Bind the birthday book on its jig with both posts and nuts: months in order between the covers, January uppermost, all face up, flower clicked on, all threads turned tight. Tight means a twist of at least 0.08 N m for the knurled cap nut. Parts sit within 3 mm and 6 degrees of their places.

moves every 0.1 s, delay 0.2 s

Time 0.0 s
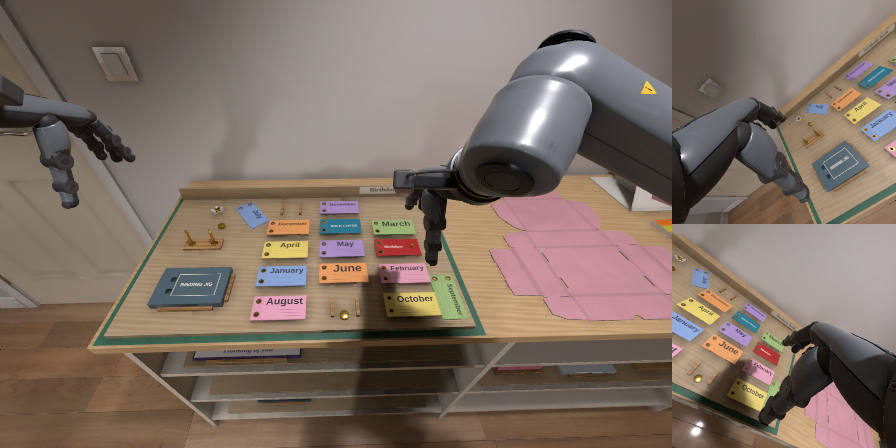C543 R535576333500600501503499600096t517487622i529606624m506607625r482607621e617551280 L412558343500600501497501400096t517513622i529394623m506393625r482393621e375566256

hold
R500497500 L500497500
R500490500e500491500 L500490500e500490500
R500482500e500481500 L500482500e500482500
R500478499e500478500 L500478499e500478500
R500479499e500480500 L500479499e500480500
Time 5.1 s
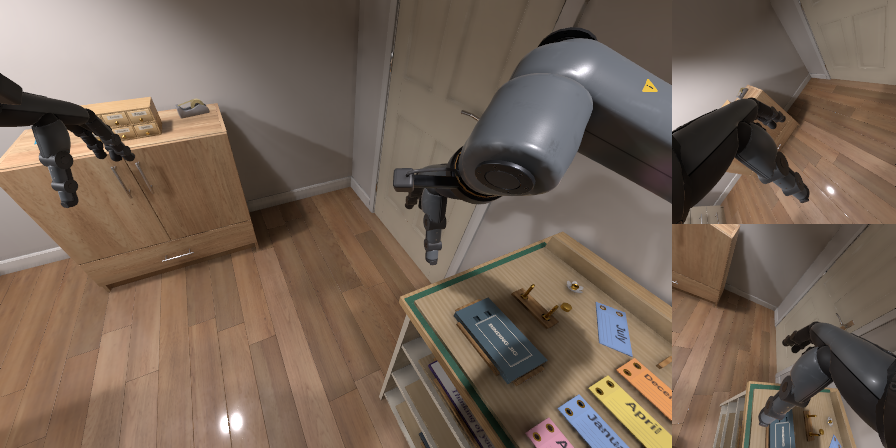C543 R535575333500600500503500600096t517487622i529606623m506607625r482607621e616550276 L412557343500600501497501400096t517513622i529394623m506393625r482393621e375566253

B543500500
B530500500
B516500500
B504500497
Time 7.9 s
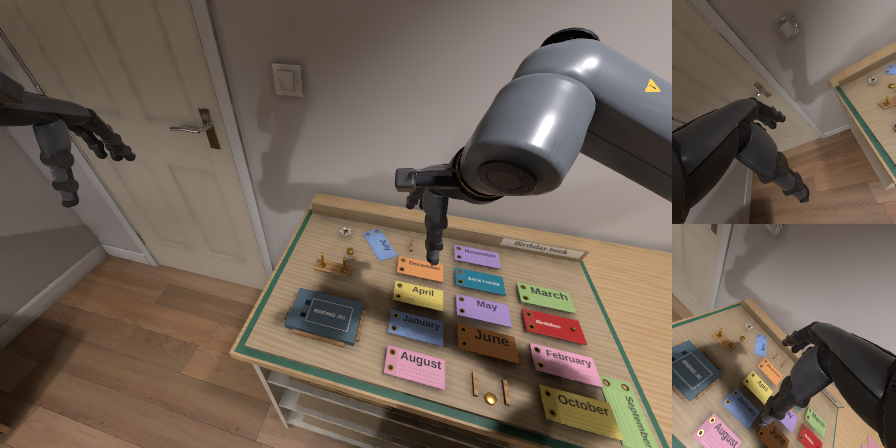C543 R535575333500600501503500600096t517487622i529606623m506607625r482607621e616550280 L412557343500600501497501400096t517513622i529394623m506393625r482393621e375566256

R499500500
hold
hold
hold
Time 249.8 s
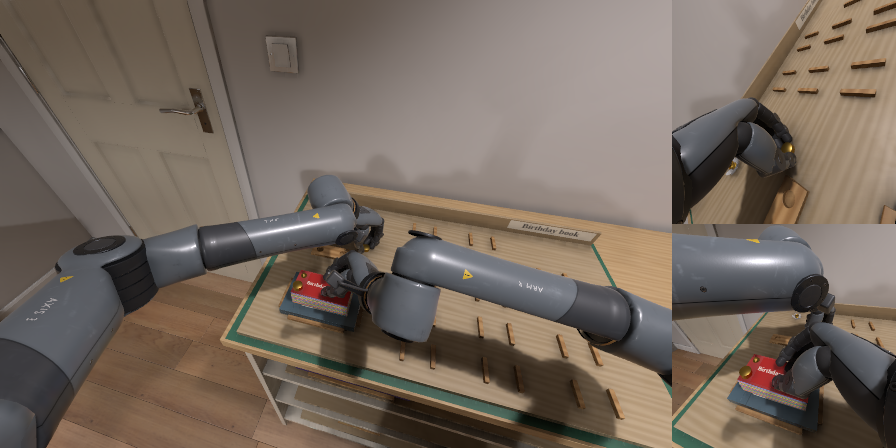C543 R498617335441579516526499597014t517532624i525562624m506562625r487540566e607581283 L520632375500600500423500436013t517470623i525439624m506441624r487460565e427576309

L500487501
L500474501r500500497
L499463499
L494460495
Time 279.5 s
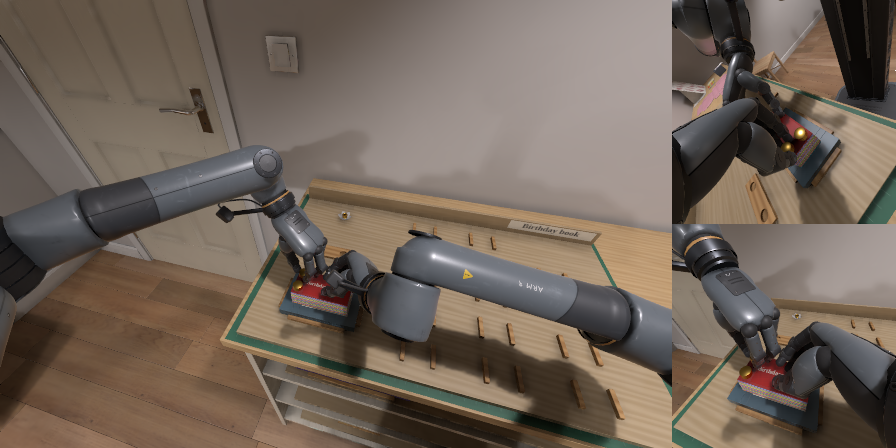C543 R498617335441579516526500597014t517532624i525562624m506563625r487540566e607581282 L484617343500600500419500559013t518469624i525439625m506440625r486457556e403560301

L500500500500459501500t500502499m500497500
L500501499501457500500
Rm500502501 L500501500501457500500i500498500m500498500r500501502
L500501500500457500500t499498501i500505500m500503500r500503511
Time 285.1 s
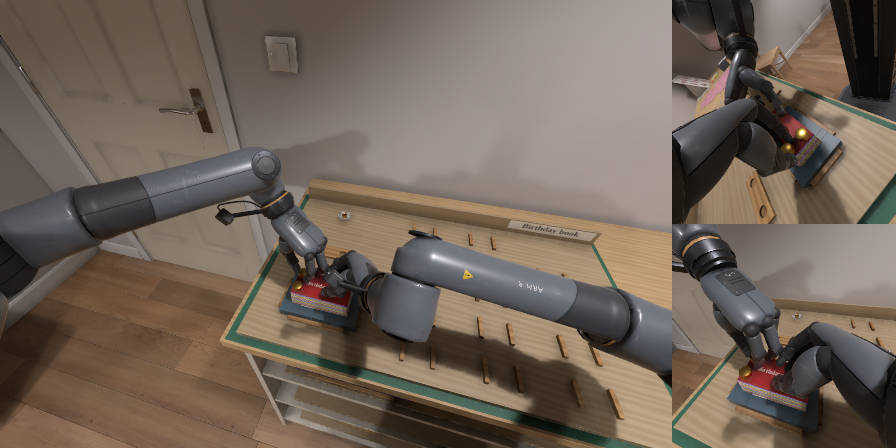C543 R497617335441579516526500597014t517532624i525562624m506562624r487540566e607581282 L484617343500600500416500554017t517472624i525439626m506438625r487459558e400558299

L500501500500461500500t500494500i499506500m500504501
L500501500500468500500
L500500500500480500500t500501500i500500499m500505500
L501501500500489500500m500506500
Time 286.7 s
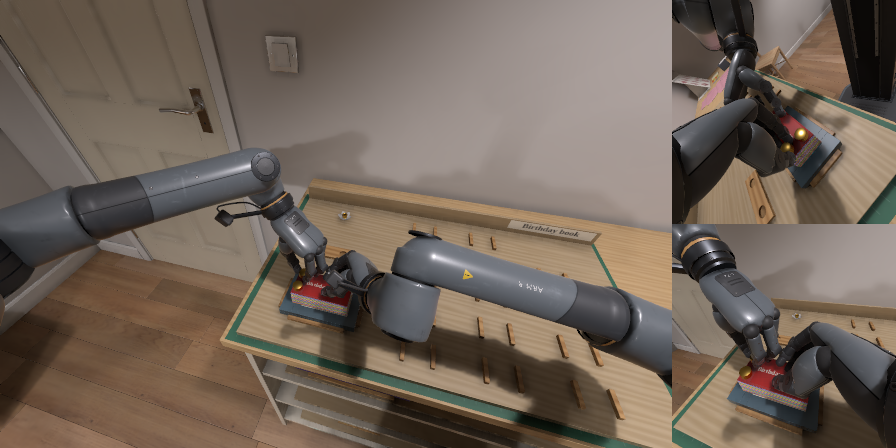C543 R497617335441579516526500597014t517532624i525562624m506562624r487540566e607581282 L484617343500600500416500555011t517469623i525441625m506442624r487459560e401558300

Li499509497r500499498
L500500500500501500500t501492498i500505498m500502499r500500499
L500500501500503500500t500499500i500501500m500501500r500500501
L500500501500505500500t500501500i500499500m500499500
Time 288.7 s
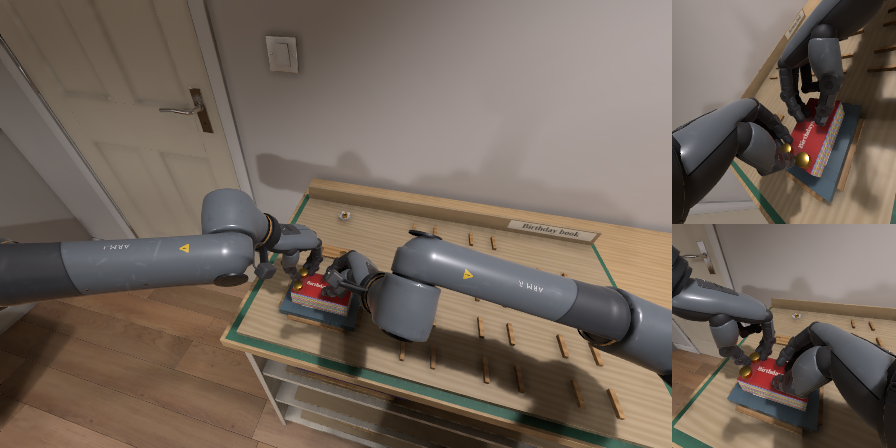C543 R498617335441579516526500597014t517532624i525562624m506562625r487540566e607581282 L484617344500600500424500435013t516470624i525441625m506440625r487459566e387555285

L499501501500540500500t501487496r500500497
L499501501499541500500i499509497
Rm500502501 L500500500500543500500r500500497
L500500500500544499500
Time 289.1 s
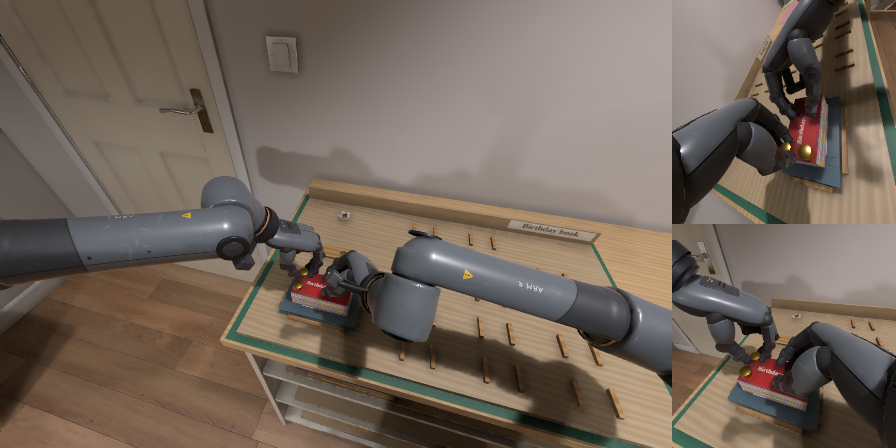C543 R497617335441579516526500597014t517532624i525562624m506562625r487540566e607581282 L484617344500600500404500470011t518468624i525441625m506441624r487459562e389552288

L500500500499544499500
Rm500502501 L500500500500542500500t500490497i500506498m500504498r500500498
L501499501500529500500t500496499i500502499m500501499r500499500
L500499501500514501500t500501500i500499500m500499500r500500501
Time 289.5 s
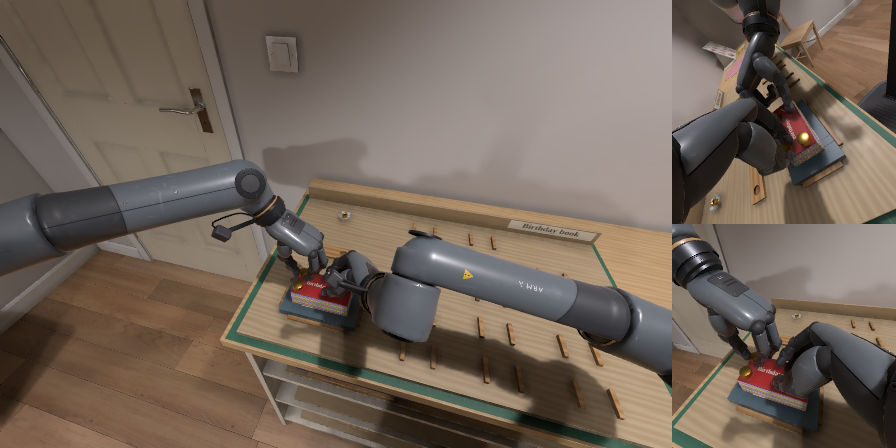C543 R498617335441579516526500597014t517532624i525562624m506562624r487540566e607581282 L484617343500600500406500534011t518469624i525441625m506441624r487459559e397556297

L500500500500507501500t500501500i500498500m500498500
L500500500500502501500t500502500i500498500m500498500
L500500501500485501500t500502500i500498500m500497500
L500500501500467500500t500503500i500497500m500497500e477490482
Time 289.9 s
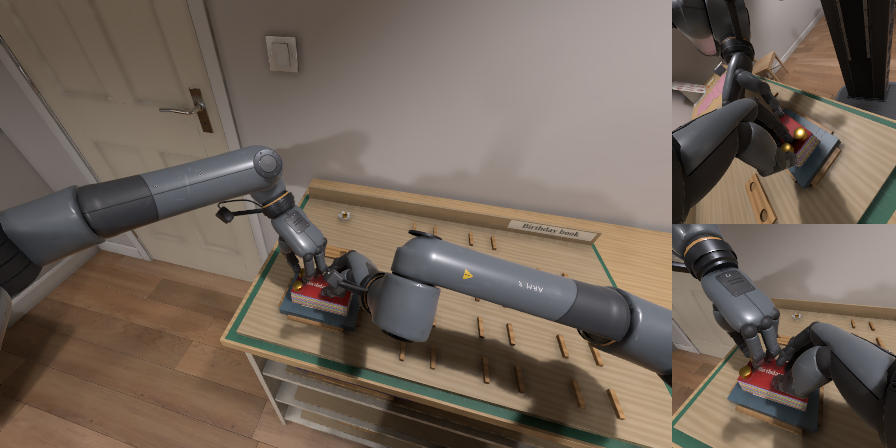C543 R497617335441579516526500597014t517532624i525562624m506562624r487540566e607581282 L484617343500600500419500559014t518470624i525440625m506440624r487459559e403559301

L500500499501459500500
L499500499501457500500t500501500m500498500
L500501500500457500500t500499500i500497500m500498500r500500503
L500501500500457500500t499495500i500503500m500502500r500500507
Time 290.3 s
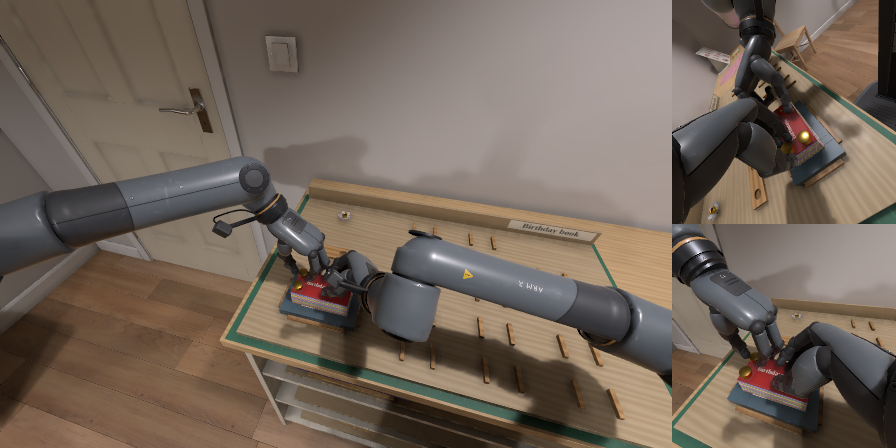C543 R498617335441579516526500597014t517532624i525562624m506562624r487540566e607581282 L484617344499600500403499524020t518474624i525437625m506437624r487459560e396555295

Re500500500 L501501500500458500500t499493500i500505500m500505500e487502484
L501500500501460500500r500500504
L501500500501472499500t500499500i500501500m500505500
L501501500501485499500t501497499i500501500m500501500
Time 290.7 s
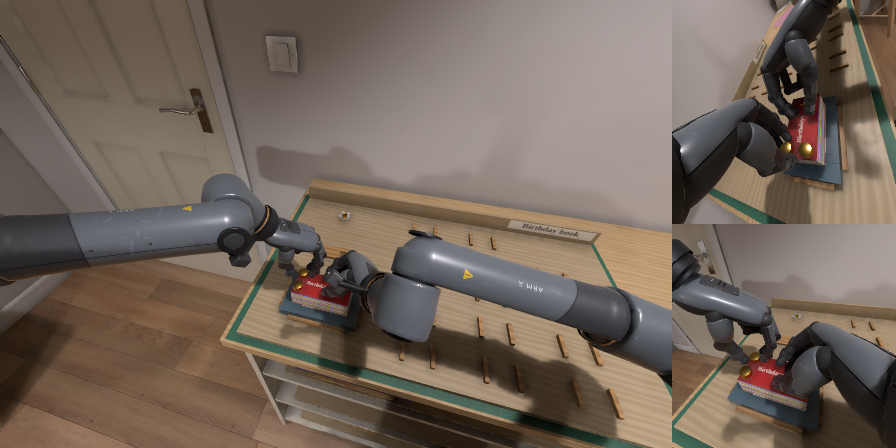C543 R497617335441579516526500597014t517532624i525562624m506562624r487540566e607581282 L484617344499600499408499461016t517470624i525438625m506437624r487460565e388552287

L500501501500491500500t501492498i500504499m500502499
Lt502487496i500506498m500503498r500500497
L500501500500512500500t502484495i499508497m500506497
Rm500501502 L500501500500530501500t502485496
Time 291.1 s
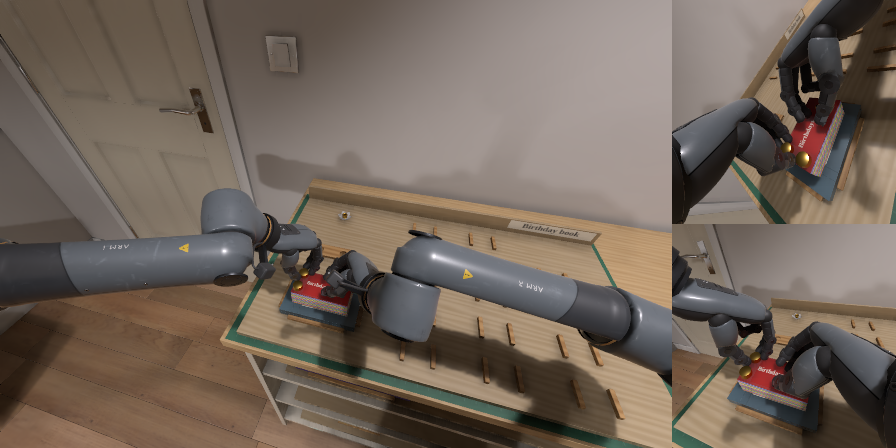C543 R498617335441579516526500597014t517532624i525562624m506562624r487540566e607581282 L484617344500600500423500436014t516470624i525439625m506440625r487460567e387556285

L499501501500539500500r500500497
L500501501500541500500r500500497
Rm500502501 L500500500500542500500
L500500500499544500500r500500497
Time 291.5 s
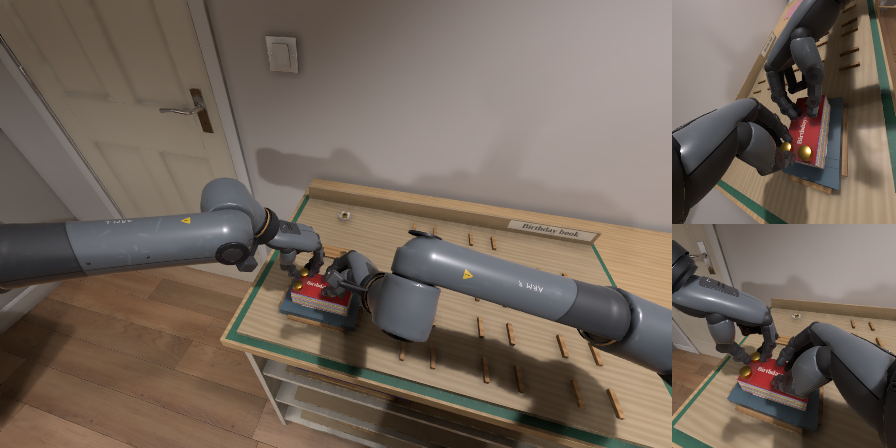C543 R498617335441579516526499597014t517532624i525562624m506562625r487540566e607581283 L484617344499600500409499459011t516468623i525439625m506441624r487459564e388552288

L500500500499544499500
L500500500500544499500
Rm500503501 L500500500500531500500r500499498
L501500500500513501500
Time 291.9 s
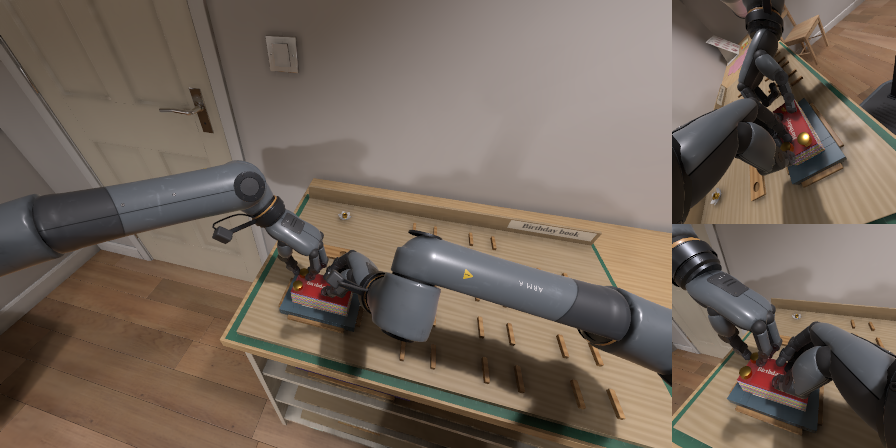C543 R498617335441579516526499597013t517532624i525562624m506561625r487540566e607581282 L484617343500600500404500529011t516468624i525439625m506441624r487459560e396556296

L500500500500503501500
Lr500499499
Rm500503501
Lt501488496m500504498r500499499
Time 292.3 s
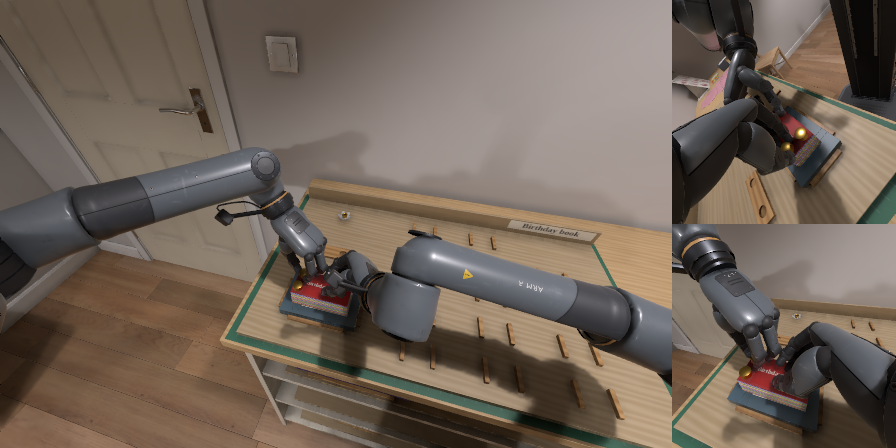C543 R497617335441579516526500597014t517532624i525562624m506562624r487540566e607581282 L484617343500600500416500554011t516468624i525439625m506441624r487459558e401558300

L500500500500502500500t501495499i500503499m500502499
L500500500500504500500t500501500i500499500m500499500r500501501
L501500500500506500500t500501500r500501501
L501500500500505500500t500501500i500498500m500498500
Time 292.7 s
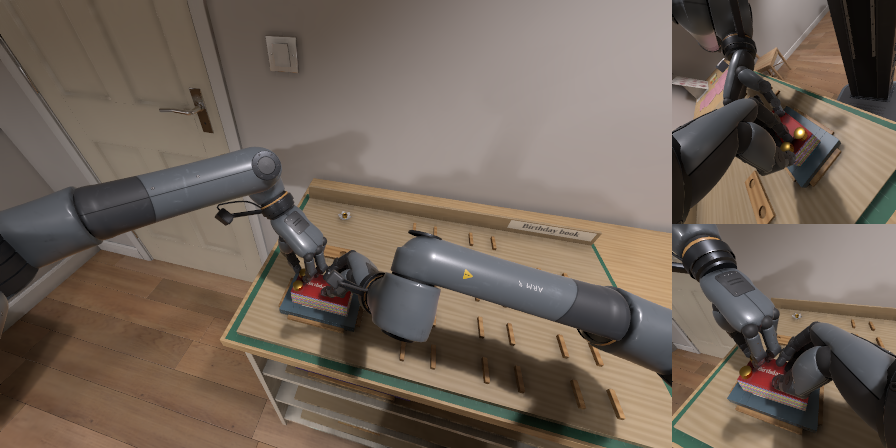C543 R497617335441579516526500597014t517532624i525562624m506562624r487540566e607581282 L484617344500600500417500556012t517469624i525439625m506441624r486457557e402558301

Rm500503502 L500500501500491500500t500502500i500498500m500497500
L500500500500472500500t500503500i500496500m500496500
L499500500500460500500e474490478
L499500499500457500500
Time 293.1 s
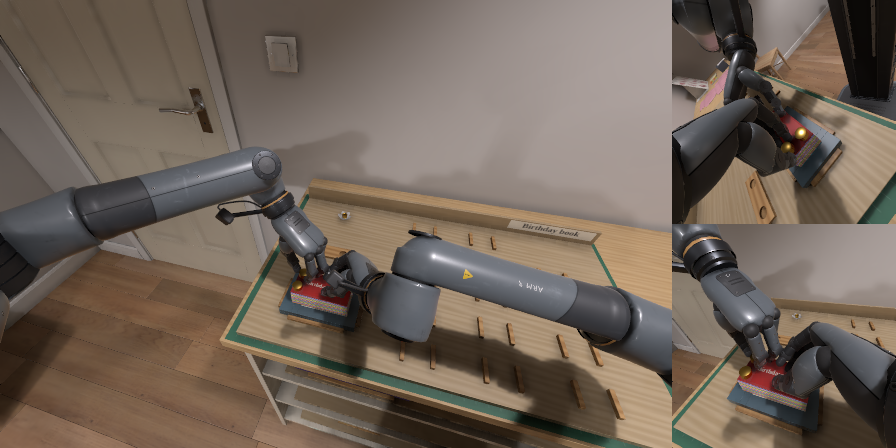C543 R497617335441579516526500597014t517532624i525562624m506562624r487540566e607581282 L484617344500600500414500550017t517471624i525437625m506438624r487458558e402559300

L500501500500457500500m500499500r500500501
L501502500500457500500t500497500i500501500r500501509
Rm500502501 L501501500500458500500t500493500i500505500m500504501
L501501500501459500500m500504500r500501507e490510485
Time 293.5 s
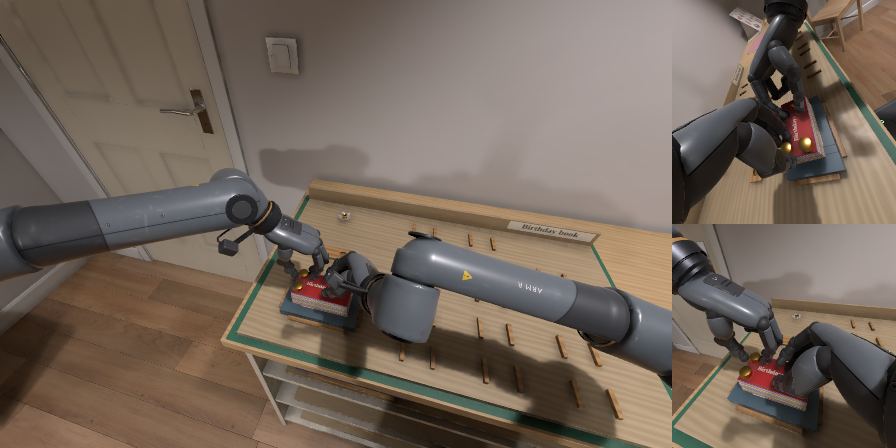C543 R498617335441579516526499597014t517532624i525562624m506563625r487540566e607581282 L484618344499600500401499489022t517473624i525434625m506435624r487458558e392555291

L501500500501468500500t500494500i500505500m500505500
L501500500500481499500t501499499i500505500m500506500
L501501501500490500500t502495499i500501500m500501500
L501501500500493500500t503487496i500504498m500503498r500500499
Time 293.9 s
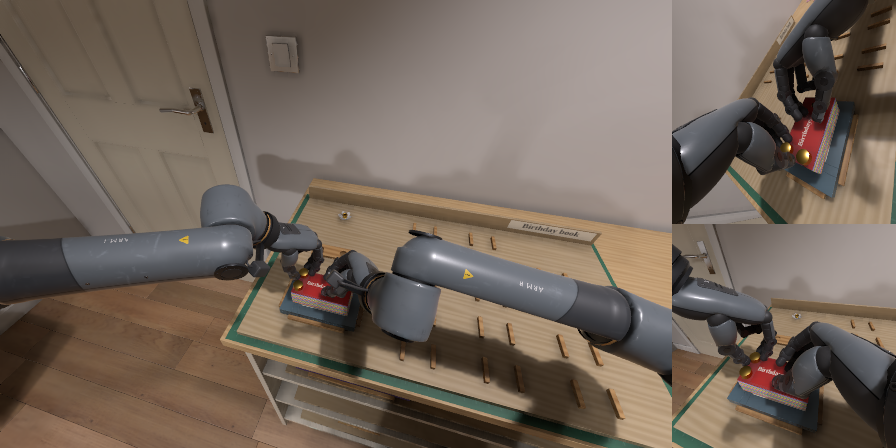C543 R498617335441579516526500597014t517532624i525562624m506562625r487540566e607581282 L484617343500600500419500441015t514470625i525439625m506439625r487460566e387556286

L500501500500505500500t504479494i500506497m500505496r500500497
L500501500500525501500t505475492i499509497m500508496
L500501501500538501500i499509497r500500497
L500501501499541500500t504479493i499510497r500500497
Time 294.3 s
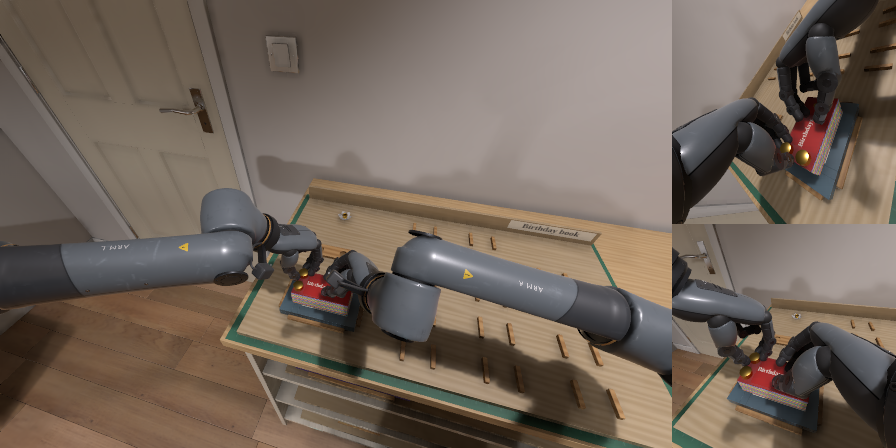C543 R498617335441579516526499597014t517532624i525562624m506562625r487540566e607581283 L484617343500600500418500443012t514469624i525440624m506441624r487460565e387557285

L500501501499541499500r500500497
L500501501500543499500t503480493r500500497
L500500500500544500500
L500500500499544500500t502480493r500499497
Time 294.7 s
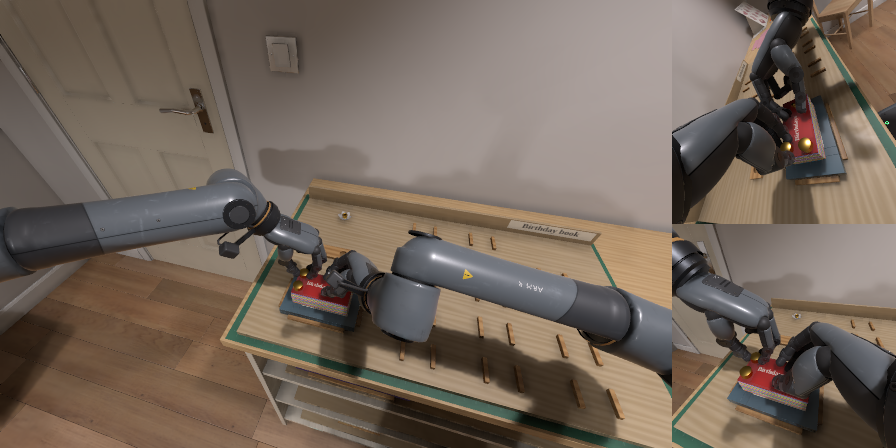C543 R498617335441579516526499597014t517532624i525562624m506562625r487540566e607581283 L484617344500600500400500492011t515468624i525440625m506441624r487460562e391554290

L501500501499537500500t501489497i500506498m500505498r500500499
L501500501500523501500t500499500i500501500m500501500r500500501
L500500500500511501500t500501500i500499500m500499500
L500500500500506501500t500501500i500498500m500498500
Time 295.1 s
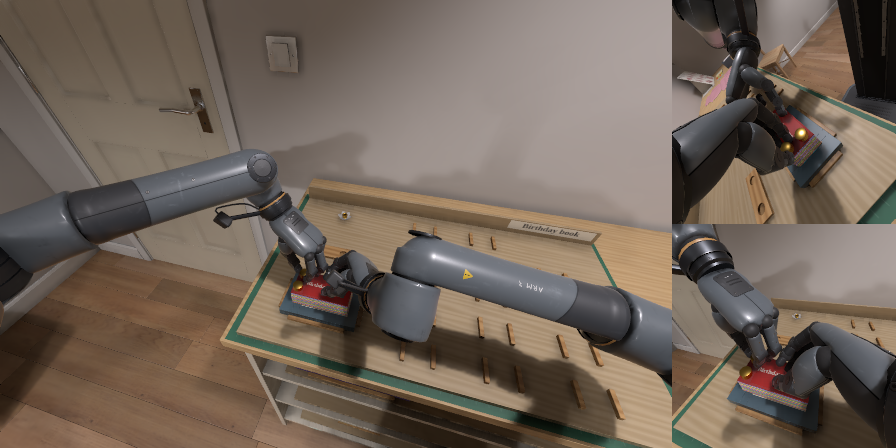C543 R497617335441579516526500597014t517532624i525562624m506562624r487540566e607581282 L484617343501600500414501551011t515468624i525439625m506441624r487459559e400559299

L500501501500496501500t500501500i500497500m500497500e498496499
L500501501500478501500t500502500i500497500m500497500e484493488
L499500500500463500500t500503500i500496500m500497500
L499500499500457500500t500503499i500496500
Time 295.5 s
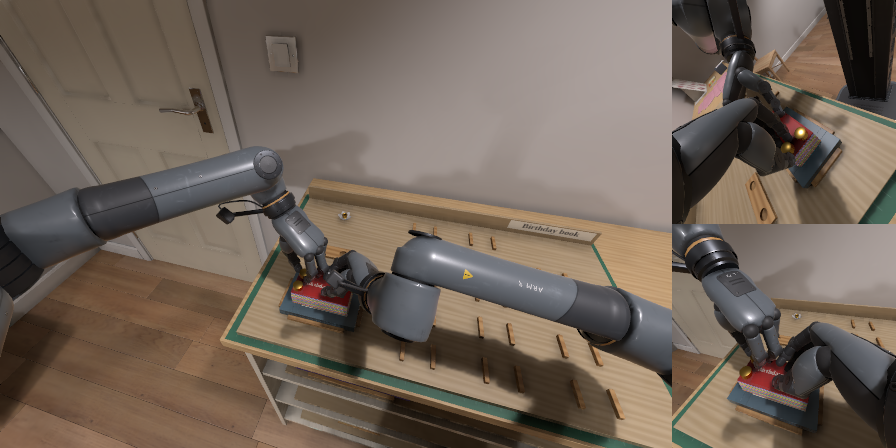C543 R497617335441579516526500597014t517532624i525562624m506562625r487540566e607581282 L484617344500600500416500554016t515471624i525437625m506438625r487460560e402559301

L499501500500457501500t500501500i500498500
L500501501501457501500t501500500m500499500r500500502e480485479
L501501500501457500500t502494500i500505500m500505500r500500506
Re499501500 L501501499500458499500t502493500m500505500e488508484
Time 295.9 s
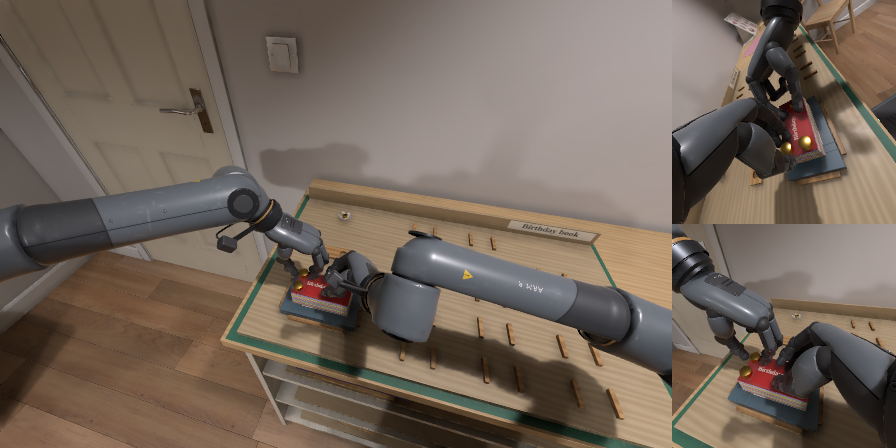C543 R498617335441579516526500597014t517532624i525562624m506562625r487540566e607581282 L484617344499600500400499502022t515473624i525434625m506436624r487460560e392555292

L501501500500465499500i500505500m500505500
L500500501501478500500t501499500i500505500m500501500
L501501501501488500500i500505500
L501501500500492500500t503490498i500503499m500503499
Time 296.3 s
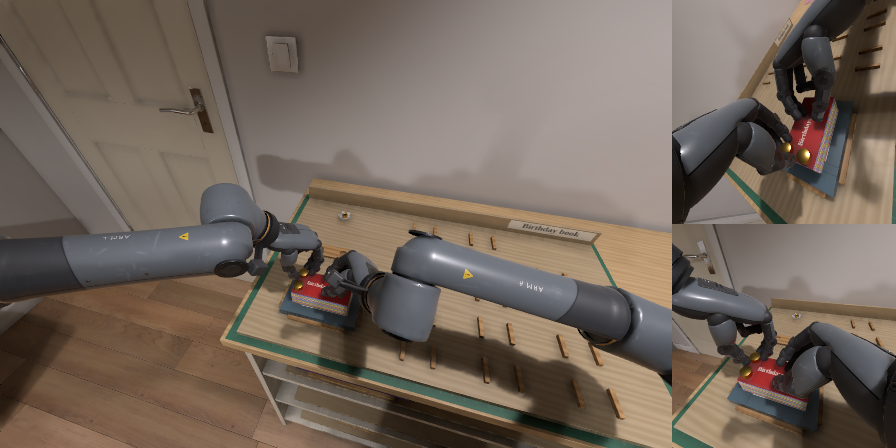C543 R498617335441579516526500597014t517532624i525562624m506562625r487540566e607581283 L484617344500600500418500442015t515470624i525439625m506439625r487460566e387556286

L500501500500500500500t504482495i500505498m500507497r500500497
L500501500500519501500t505475492i499508496m500510496
L500501501500535501500
Rm500502501 L500501502500541500500i499510497m500509496r500500497
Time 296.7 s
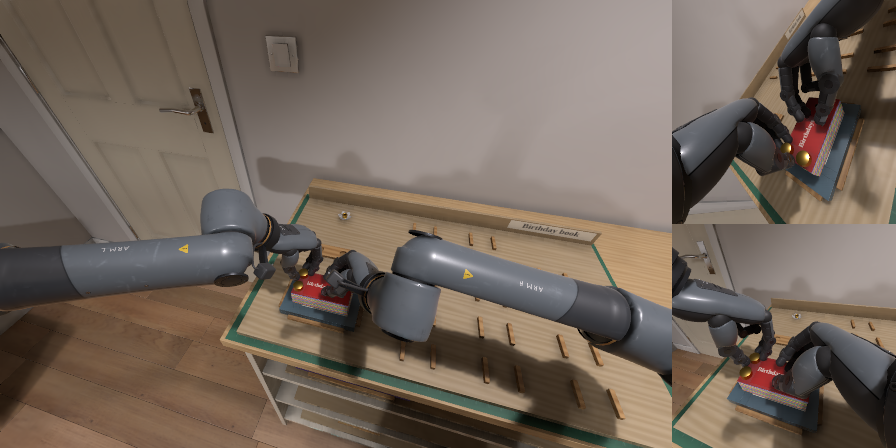C543 R498617335441579516526499597014t517532624i525562624m506562625r487540566e607581283 L484617343500600500420500440012t514470624i525440625m506441624r487459565e387557285

L500501501499541500500t503479493i499510497
L500500500499543500500t502479493r500500497
L500501500499544499500
L500501500500544499500i499512496r500500497
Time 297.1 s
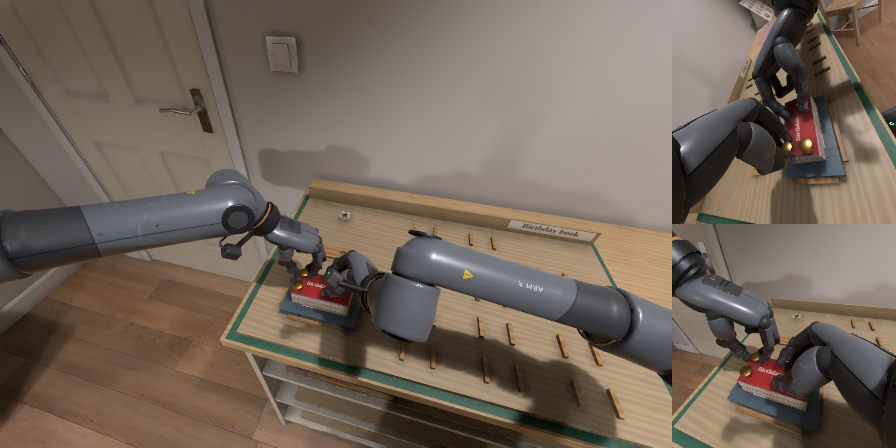C543 R498617335441579516526499597014t517532624i525562624m506562625r487540566e607581283 L484617344499600500401499487011t516468624i525439625m506442624r487459562e390554290

L500500500500540500500
L500500500500524501500
L500500500500508501500t501479493i499511496r500499498
Rm500502502 Lt501482495i499510497m500507497
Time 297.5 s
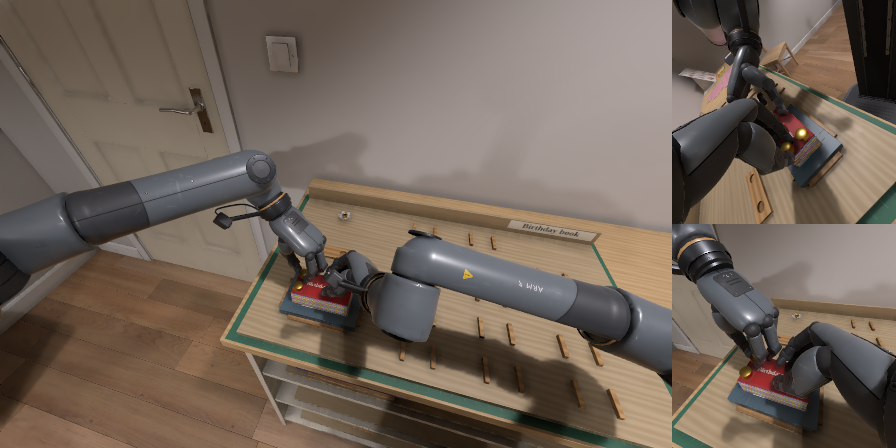C543 R497617335441579516526500597014t517532624i525562624m506562624r487540566e607581282 L484617343500600500415500552010t515468624i525440625m506442624r487459559e400560299

L500500500500500500500t501485496i499508497m500505498
Lr500499499
Lm500506497
Rm500503501
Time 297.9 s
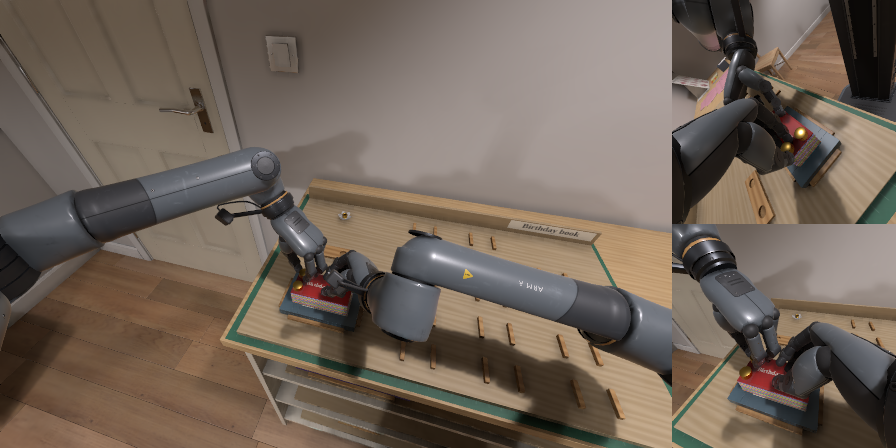C543 R498617335441579516526500597014t517532624i525562624m506562625r487540566e607581282 L484617344500600500416500555011t514468624i525440625m506442624r487458557e402560300

hold
L500500500500501500500t501491498i500504499m500503499
L500500500500503500500t500499500i500501500m500501500
L500500501500505500500t500501500i500499500m500499500
L500500501500506500500t500501500i500498500m500498500
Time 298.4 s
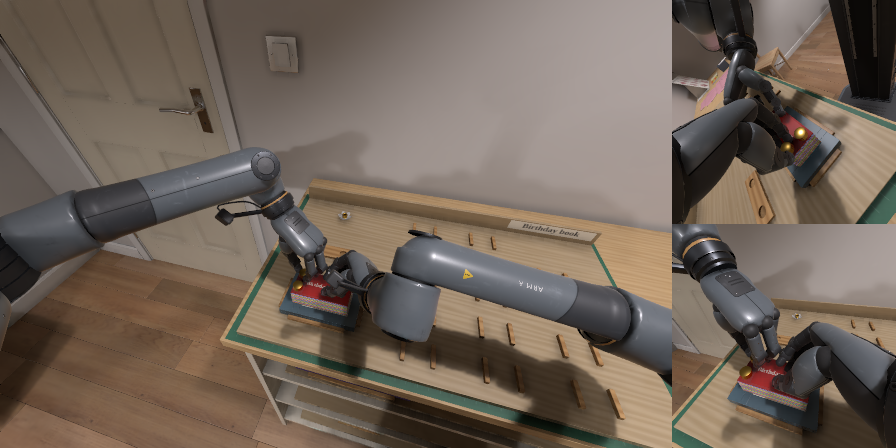C543 R497617335441579516526500597014t517532624i525562624m506562625r487540566e607581282 L484617344500600500416500555011t514468624i525440624m506442624r486458556e402560300

L500500500500497500500t500502500i500498500m500498500
L501500500500478500500t500502500i500497500m500497500e484493488
L500501500500463501500t501504499i500496500m500495500r500501503
L499501499500457500500t502502499i500495500r500501505
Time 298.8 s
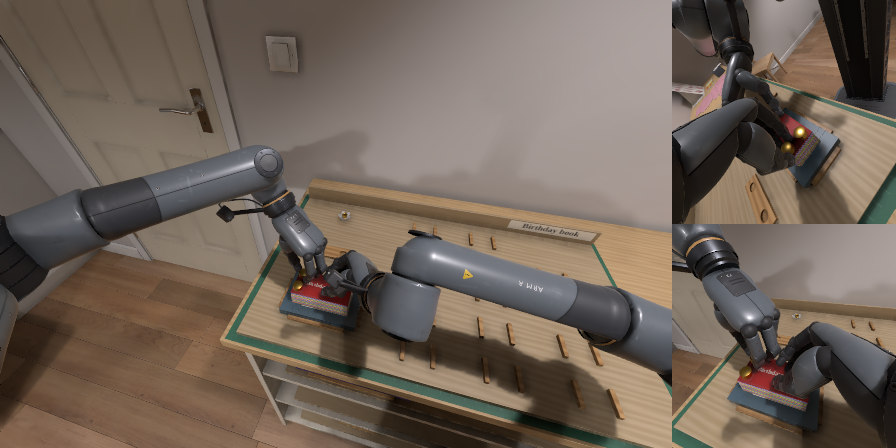C543 R497617335441579516526500597014t517532624i525562624m506562625r487540566e607581282 L484617343500600500418500558016t514471624i525437625m506439625r486458556e402560301

L500501499501456500500t502500499i500497500r500501505
L500501500501457500500r500501506
L500501501500458500500t501494500i500504500m500505500r500501506
L501501500500459500500t501495500
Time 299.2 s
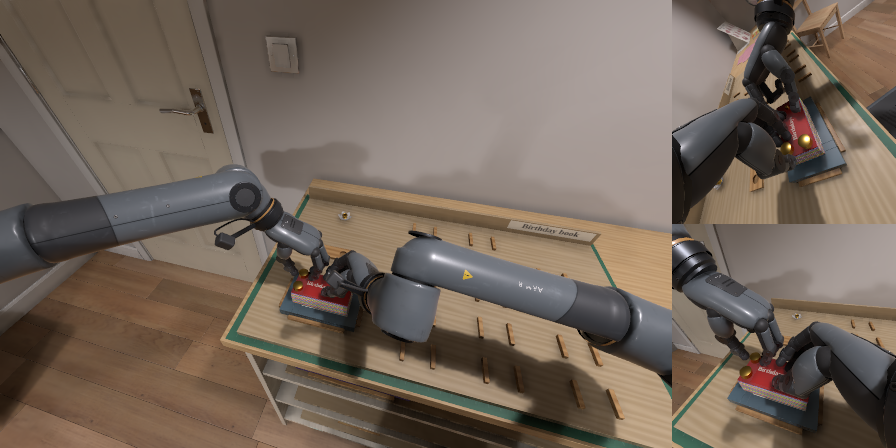C543 R498617335441579516526499597014t517532624i525562624m506563625r487540566e607581283 L484617344499600500400499501022t516473623i525434624m506435625r487459561e392556292

L502501500500464500500i500504500m500505500
L501501500501477499500t500501500i500505500m500499499
Rm500502501 L501501500501488500500
L500501500500492500500t501499500i500501500m500501500
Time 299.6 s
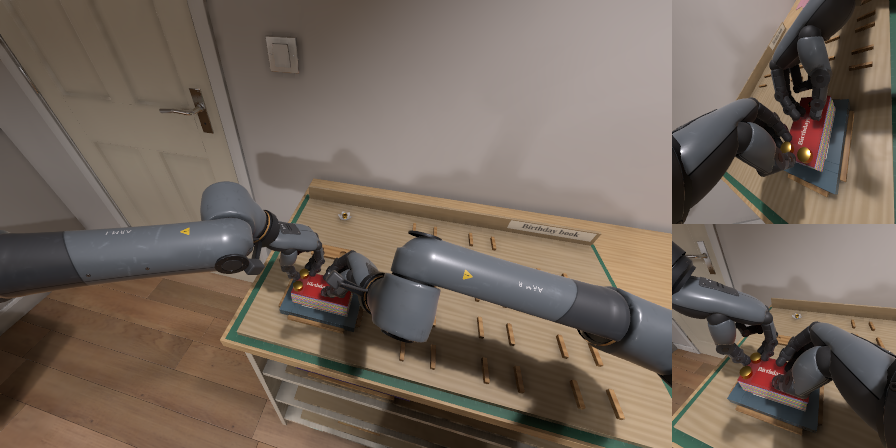C543 R498617335441579516526500597014t517532624i525562624m506562625r487540566e607581282 L484617344499600500413499450016t516470624i525437625m506438625r487460566e387555286

L500501500500501500500t501492498i500501499m500505499r500500499
L499501500499520500500t502484496i500504498m500509498r500500497
L499501501499535501500t502480494i499508497m500509496
L499501502500540500500t501483494r500500497
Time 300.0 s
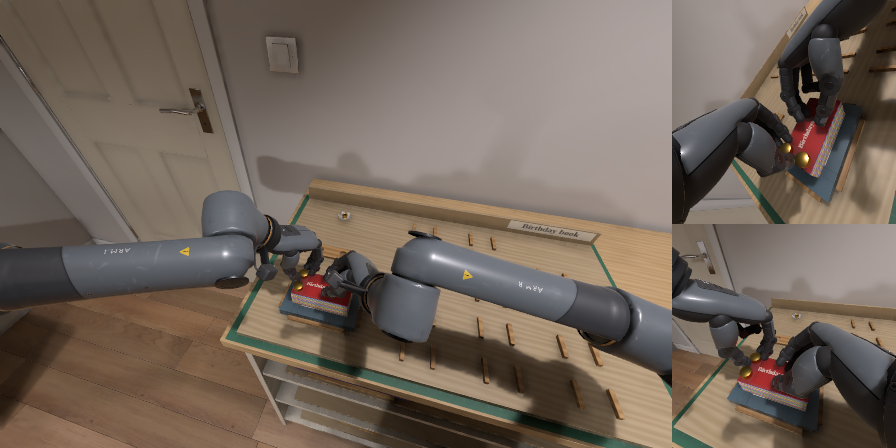C543 R497617335441579516526500597014t517532624i525562624m506562625r487540566e607581282 L484617343500600500424500435016t516471624i525439625m506438625r487460566e387557285

L500501501500542499500t501483494i499509497m500509496r500500497
Rm500501501 L500500501500543499500
L501500501500544500500m500509496r500500497
L501500501499544500500i499508497r500500497e526510525
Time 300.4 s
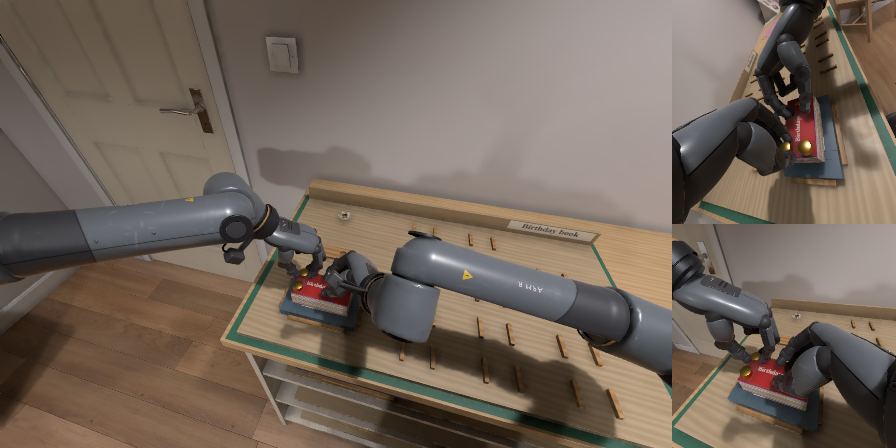C543 R497617335441579516526499597014t517532624i525562624m506563625r487540566e607581283 L484617344499600500401499487011t517467623i525440624m506440624r487460563e390553290

L501500501499540500500
L501500500500524500500t500483494r500499497
L501499500500509500500
L500500500
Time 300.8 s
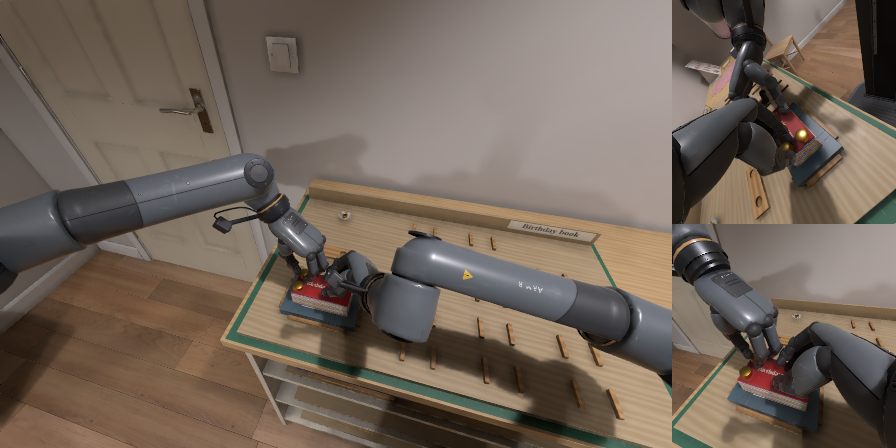C543 R498617335441579516526499597014t517532624i525562624m506562624r487540566e607581282 L484617343500600500412500548011t517467623i525440624m506440624r487460559e400558299

hold
Lt500488496i500505498m500506497r500499500
Rm500503501 L501500501500502500500t500496499i500501499m500502499
Rm500503502 L500500500500505500500t500501500i500499500m500499500r500500501
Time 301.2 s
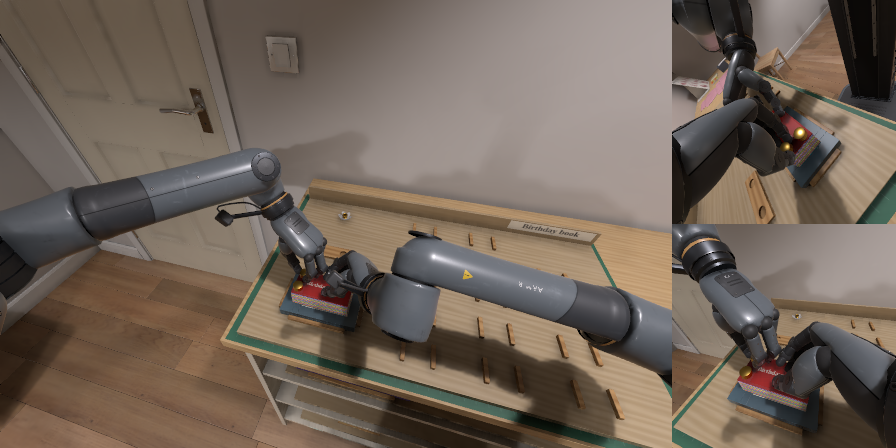C543 R498617335441579516526499597014t517532624i525562624m506562624r487540566e607581282 L484618343500600500417500555011t517467623i525440624m506440624r487459557e402558300

L500500500500506500500t500501500i500499500m500499500r500501500
L501500501500501500500t500502500i500498500m500498500
L501500501500483501500i500498500m500498500
L500500500500466501500t500501500i500498500e477490482
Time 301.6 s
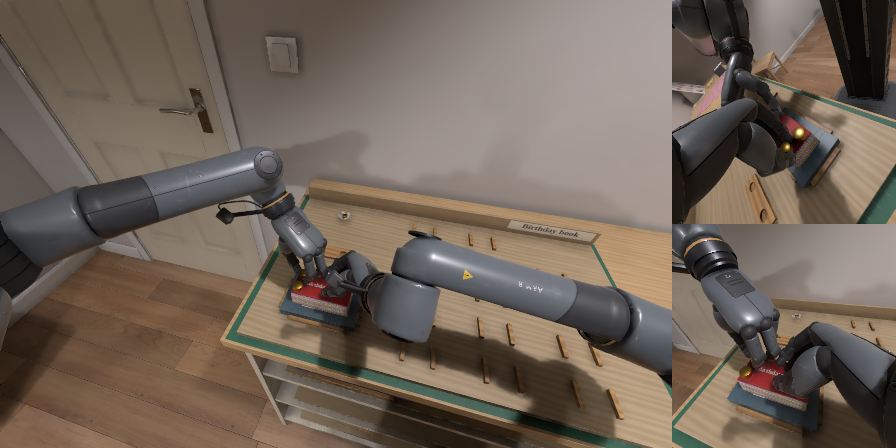C543 R498617335441579516526500597014t517532624i525562624m506562625r487540566e607581282 L484617343500600500420500560014t517470623i525439624m506439624r487458558e403559301

L499500499500458500500
L500500500500457500500m500499500
Rm500503501 L500501500500457500500
L500501500500457500500t500497500i500500501m500503500r500501510
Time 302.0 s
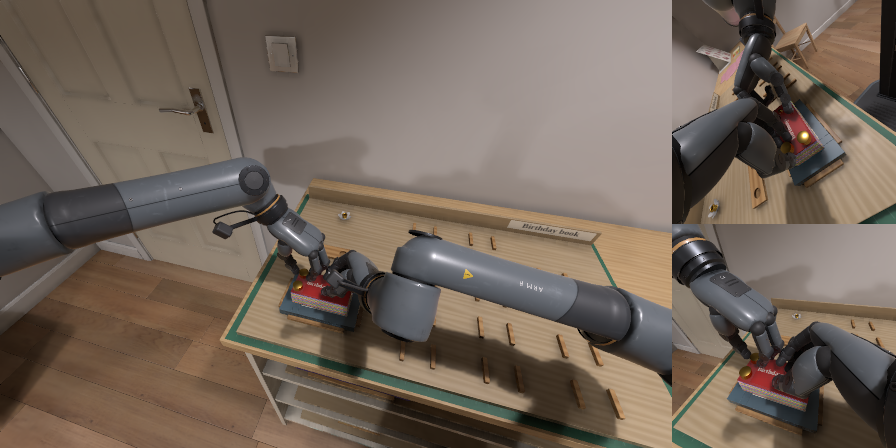C543 R498617335441579516526500597014t517532624i525562624m506562625r487540566e607581282 L484617344499600500405499530018t517471623i525437624m506437624r487459557e395555295

Re500500500 L501501500500458500500t500495500i500502501m500505500e487502484
Rm500503501 L501500500501462500500r500500508
L501500500501473500500t500501500i500504500m500502500
L501501500501485499500m500499500
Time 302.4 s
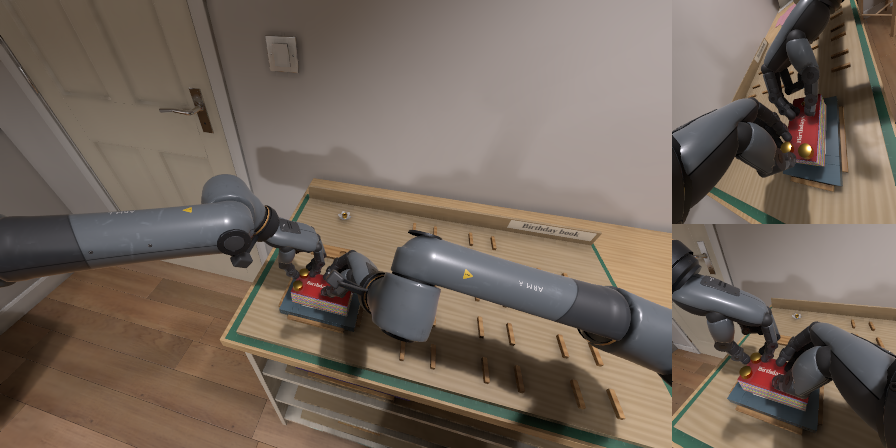C543 R497617335441579516526500597014t517532624i525562624m506562625r487540566e607581283 L484617344499600499406499467017t517470623i525436624m506438624r487460562e388552287

L501501501500492500500t501492498i500503499m500504498r500500499
Lt502483495i500505498m500507497r500500497
L499501500500514501500
L499501500500531500500r500500497
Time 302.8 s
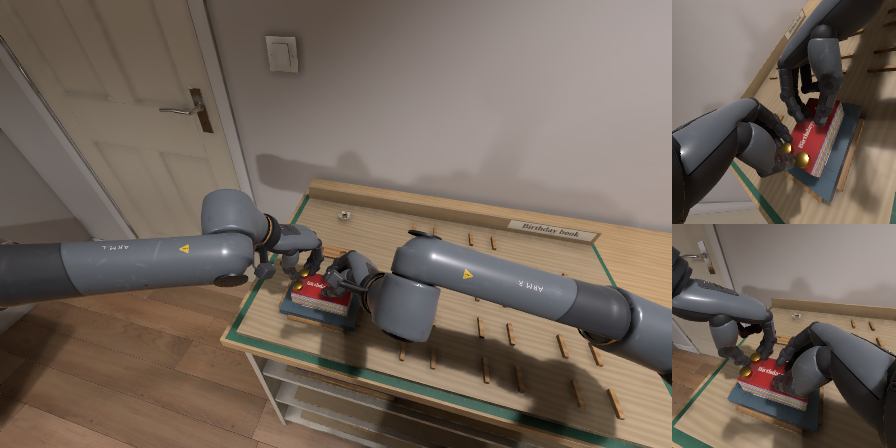C543 R497617335441579516526500597014t517532624i525562624m506562624r487540566e607581283 L485617343500600500423500436015t516471624i525440625m506440625r487460567e387556285

Rm500502501 L499501501500539500500t502485496i499507498m500507497r500500497
L500501501500541500500t502482494i499509497m500509496r500500497
L500501500500543500500t502481494r500500497
L500500500499544499500r500500497
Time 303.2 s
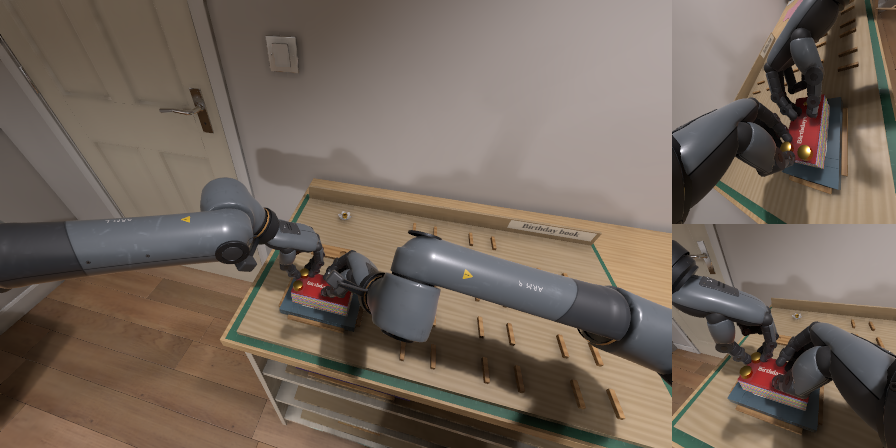C543 R497617335441579516526500597014t517532624i525562624m506563624r487540566e607581283 L484617344500600500408500460011t517468623i525439624m506441624r487460563e389552288

L500500500499544500500
L501500500500543500500r500499497
Rm500502502 L501500500500530500500
hold
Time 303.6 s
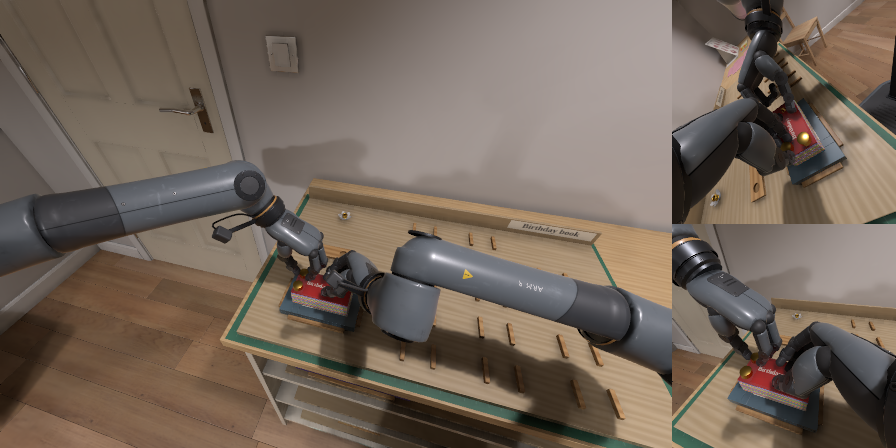C543 R497617335441579516526500597014t517532624i525562624m506562624r487540566e607581282 L484617343500600500405500531011t517467623i525439624m506441624r487460559e397556296

hold
Lt499481494r500499499
hold
L501500500500501500500t499484494i499508497m500506497
